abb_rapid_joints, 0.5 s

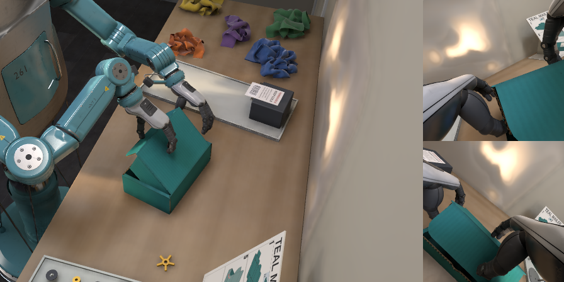R joints 67 15 -67 103 29 -104 75, 502 -37 1012, -1 0 -100, 99 -14 -1, 69, tips 15 7 125, 21 87 125, 4 95 126. L joints 36 23 -35 103 22 -65 47, 562 99 957, 16 -37 -91, -99 -1 -17, 59, tips 15 -10 124, 21 -84 126, 4 -84 125. Torso joints 355. Base. Camera 838 -803 1883, -16 68 -72, 95 30 7
T_ROB_R: MoveAbsJ [67.3,14.9,-66.6,103.2,28.5,-103.8,75.0], vmax, fine, tool0;
T_ROB_R: g_MoveTo 69.1;
T_ROB_R: Set_thumb [14.7,6.6,124.8];
T_ROB_R: Set_index [21.0,86.6,125.3];
T_ROB_R: Set_middle [4.1,94.8,125.6];
T_ROB_L: MoveAbsJ [35.5,22.8,-34.5,102.8,21.9,-64.8,47.2], vmax, fine, tool0;
T_ROB_L: g_MoveTo 59.2;
T_ROB_L: Set_thumb [15.3,-10.1,124.4];
T_ROB_L: Set_index [21.3,-84.2,125.6];
T_ROB_L: Set_middle [4.3,-84.4,125.4];
Set_torso [355.4];
Set_base [0.0,0.0,0.0];

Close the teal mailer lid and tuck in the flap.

T_ROB_R: MoveAbsJ [61.9,18.7,-78.7,112.6,3.0,-98.8,84.8], vmax, fine, tool0;
T_ROB_R: g_MoveTo 56.4;
T_ROB_R: Set_thumb [15.3,14.1,124.7];
T_ROB_R: Set_index [21.0,81.2,125.3];
T_ROB_R: Set_middle [4.2,89.3,125.6];
T_ROB_L: MoveAbsJ [34.8,22.6,-34.8,102.3,20.9,-63.5,47.2], vmax, fine, tool0;
T_ROB_L: g_MoveTo 63.0;
T_ROB_L: Set_thumb [14.4,-6.7,124.7];
T_ROB_L: Set_index [21.2,-84.1,125.7];
T_ROB_L: Set_middle [4.4,-84.1,125.4];
